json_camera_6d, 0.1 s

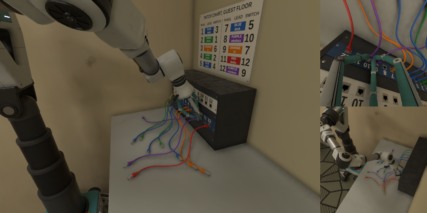R 167 46 711, 45 70 56, -32 -46 83, 6, tips 0 -20 198, 5 1 200, -2 0 199. Base. Camera 1262, -6 -92 -40
{"arm": {"position": [0.167, 0.046, 0.711], "rotation": [-0.837, 0.547, -0.013, -0.316, -0.465, 0.827], "gripper": 0.006, "thumb": [0.000, -0.020, 0.198], "index": [0.005, 0.001, 0.200], "middle": [-0.002, 0.000, 0.199]}, "base": [0.000, 0.000, 0.000]}

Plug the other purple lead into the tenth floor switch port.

{"arm": {"position": [0.170, 0.044, 0.712], "rotation": [-0.832, 0.554, -0.012, -0.320, -0.464, 0.826], "gripper": 0.016, "thumb": [0.000, -0.009, 0.195], "index": [-0.015, -0.009, 0.191], "middle": [0.014, -0.008, 0.191]}, "base": [0.000, 0.000, 0.000]}
